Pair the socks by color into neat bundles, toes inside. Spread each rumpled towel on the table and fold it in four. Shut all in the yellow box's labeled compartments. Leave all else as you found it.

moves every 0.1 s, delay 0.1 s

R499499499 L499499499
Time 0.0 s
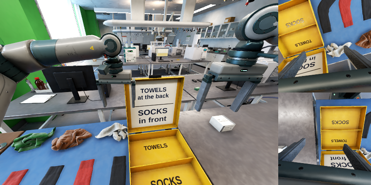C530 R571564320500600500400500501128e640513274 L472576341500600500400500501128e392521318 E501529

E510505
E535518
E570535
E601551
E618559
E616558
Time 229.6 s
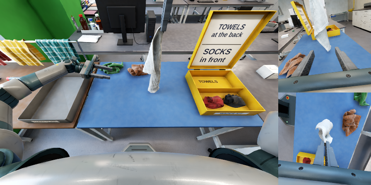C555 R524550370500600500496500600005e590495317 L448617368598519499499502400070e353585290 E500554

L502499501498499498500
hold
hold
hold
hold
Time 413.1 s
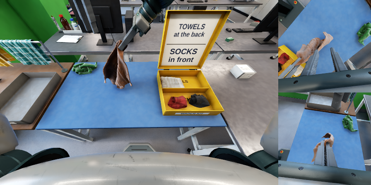C555 R472568362433574500500500600003e575481310 L441552369500600500417500556040e383509312 E500554

hold
hold
hold
hold
hold
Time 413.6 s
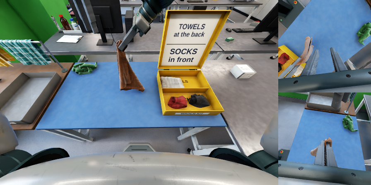C555 R473568362433574500500500600003e575481310 L441552369500600500417500556040e383509312 E500554

L502499498
hold
hold
hold
hold
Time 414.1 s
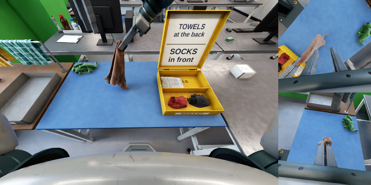C555 R472568362433574500500500600003e575481310 L442552369500600500417500556040e383509312 E500554

hold
hold
hold
hold
hold
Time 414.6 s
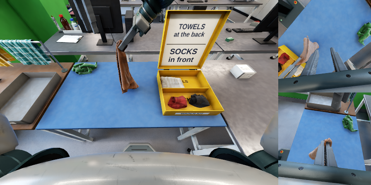C555 R472568362433574500500500600003e575481310 L442552369500600500417500556040e383509312 E500554

hold
Re503506505
R502496500500499499500 L499498498499497498500
R503494501500499498500 L496498498499494497500
R505492502500500497500e499501501 L493499498498491496500e493502497
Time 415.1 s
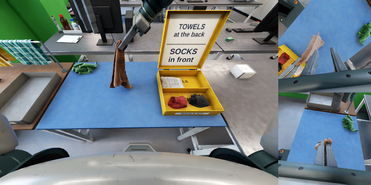C555 R473567362434575499499500600003e575481310 L441552369502600499416502554040e382509312 E500554

R504492501500500497500e499501501 L492499498498491495500
R505491501500500497500e500502501 L492499498498490495500
R505491502500500497500e498501501 L493499498498490495500
R506491502500499496500e498501501 L493499498498490495500
R506491502501499496500e497500502 L492499499498489494500
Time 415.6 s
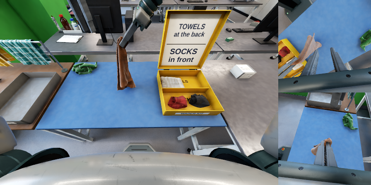C555 R475564364438578499499500600003e575480309 L438552369509600497410510542040e378510310 E500554

R506490502501499496500e497501502 L492499498498489494500
R506490502500500496500e497500501 L491499498498488494500
R506490502500500495500e496501502 L491498498497488494500
R507489502500500495500e496501502 L491498499497488493500
R507490502500499495500e496501502 L492499499497487493500
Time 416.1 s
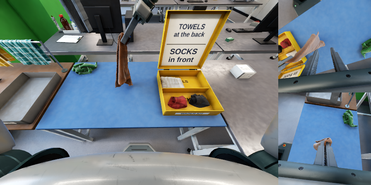C555 R477561365443582499499500600003e574479308 L434552369519598496405519525040e373513307 E500554

R507490503500500495500e495501502 L492499499497487493500
R506489503500500495500e494502503 L492498498497486493500
R506489503501500494500e494502503 L492498498497485492500
R506489502500499494500e493502503 L492498499497485492500
R506489502500499494500e492502503 L493498499497484491500
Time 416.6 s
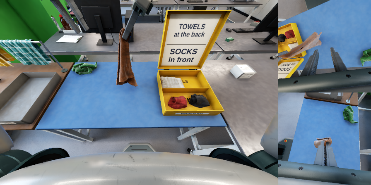C555 R479557367450586499499500600003e572479308 L430552369531595497405531504040e367516303 E500554

R506490503500499494500e491502504 L494498499497484491500
R505490503500500494500e491503504 L495499499496483491500
R504490502500500494500e491503505 L496499499494485491500
R503490502500500495500e492504505 L496499498491486491500
R503490502501500496500e493505506 L497500498488488490500
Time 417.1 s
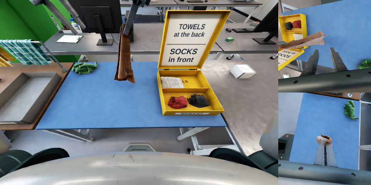C555 R480553369457590499498500600003e569479309 L427551369543590498411542481040e362520299 E500554

R503491503500500496500e493505506 L497502497486489489500
R502490503500500496500e491504505 L497504497485489489500
R502490503500500496500e489502504 L497506497485489489500
R502490502500499496500e488502502 L497509497485489489500
R502491501501499497500 L498509498486490489500
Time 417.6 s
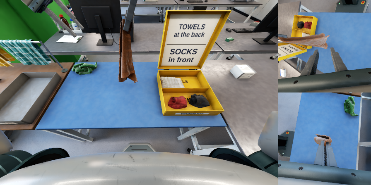C555 R481549370463593499499500600003e566479309 L425554368558580489424549457040e359525299 E500554

R502493501 L499507498489493492500
R502496499500500499500
hold
hold
hold
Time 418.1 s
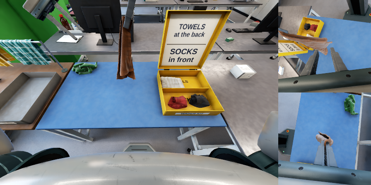C555 R481548371465594499498500600003e565479309 L425556368565575485431550448040e359528299 E500554

hold
hold
R501499499
hold
L502499499500499500500
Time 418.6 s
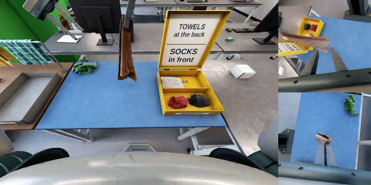C555 R481548371465594499498500600003e564479309 L425556368565575485431550448040e359528299 E500554

R502496500500500499500 L501504499495496497500
R502494501500500498500e493505506 L499509499490493493500
R502492501500500496500e492507507 L498515499486491490500
R501492501500499496500e492508508 L498518500485490489500
R502492502501499496500 L499519500485490489500
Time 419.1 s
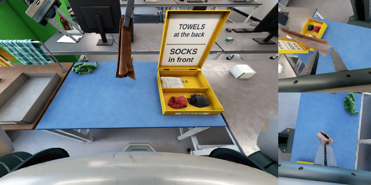C555 R481546371468595499499501600003e563480310 L424560368573566482440548436040e357533299 E500554

R502491502501500497500 L499520500486490489500
R503491501501500497500 L499520500486490489500
R502491500500500497500 L499521500486490489500
R502493501500500496500 L499522501486490490500
R501494501500500496500 L499523502487490490500
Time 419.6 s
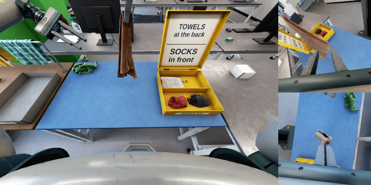C555 R482543373473596499498500600003e559480310 L423569369585549481458541419040e354543297 E500554

R502494502 L500523502488491491500
R502494501500499497500 L500523502488491491500e497520498
R502494500500499497500 L500522501488492491500e498519498
R502495500500500497500 L500522501488492492500e499518499
R502495500501500497500 L500522502489492492500e499519500
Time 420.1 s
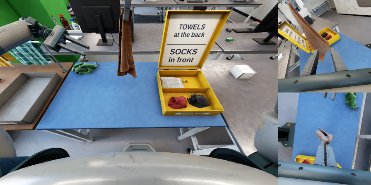C555 R482541374477597499498501600003e555480310 L423580370593534485474530408040e352552295 E500554

R501495500 L501522502489492492500
R501496500500500498500 L501521502490493492500
R501496500500500498500 L501520502491493493500
R502497500500500498500 L501520502491494494500
R502497499500499498500 L501520502491494494500
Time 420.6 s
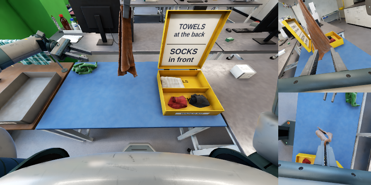C555 R482539374481598499499500600003e552480310 L422588372597522491487518403040e351559294 E500554

R502497499500499498500 L501519502491494494500
R501497499500500498500e492507506 L501518502492494494500
R501497499500500498500e493508507 L501518502492494494500
R501497499500500498500e494508508 L501519502492494494500
R502498499500500498500e493507506 L501519502492495494500
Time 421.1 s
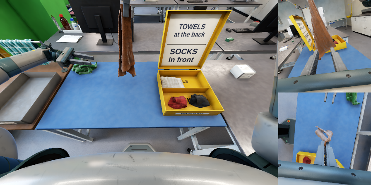C555 R482538375484599499498501600003e550481311 L422597373599512497496506400040e351566293 E500554

R502498499500500498500e493506505 L501517501493495495500
L501511500
L501505499
hold
hold
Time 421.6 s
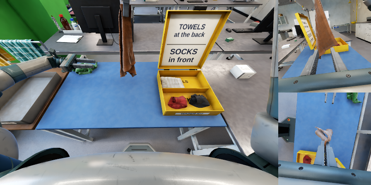C555 R482538375486599499499501600003e549482312 L422602374600507501501500400040e351569292 E500554

L502499499500500500500
hold
hold
L501498499
hold
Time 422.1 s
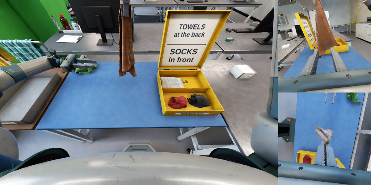C555 R482538375486599499499501600003e549482312 L422602374600507501501500400040e351569292 E500554

R502499498
hold
hold
hold
hold
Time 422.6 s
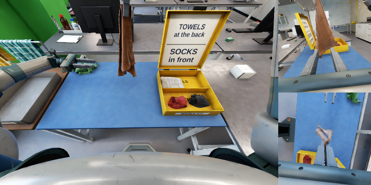C555 R482538375486599499499501600003e549482312 L422602374600507501501500400040e351569292 E500554

hold
hold
hold
hold
hold
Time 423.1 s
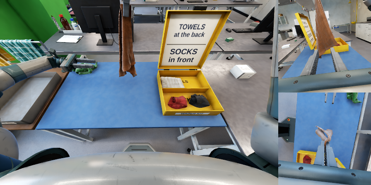C555 R482538375486599499499501600003e549482312 L422602374600507501501500400040e351569292 E500554

hold
hold
hold
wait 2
L506500492500496500497
L510501485500493500497
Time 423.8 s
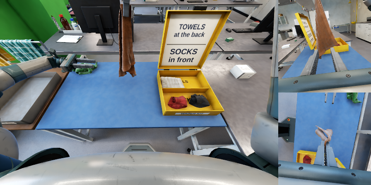C555 R482538375486599499499501600003e549482312 L422602374600507501501500400040e351569292 E500554

L514503479500490499500
L516503477500488499500
L518503476500487499500
L520503476501486499500
L521504475501485499500
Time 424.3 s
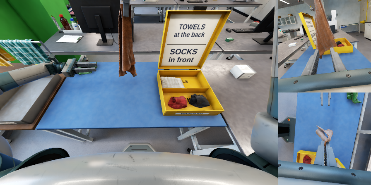C555 R482538375485599499499501600003e549482312 L428604366598506516516500401037e342569276 E500554

L523504474500483499500
L525504474500481499500
L526504476500480499500
L526504480501481499500e493508474
L525504484501481499500e496512480
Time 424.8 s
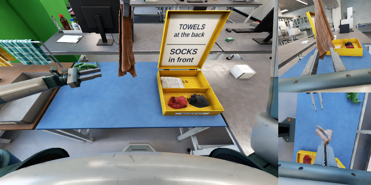C555 R482538375485599499499501600003e549482312 L438606357591504541542500409037e336570260 E500554

L520504488500485499500
L514503492500489500500
L509501495500493500500
L508500496500495500500
L509501496
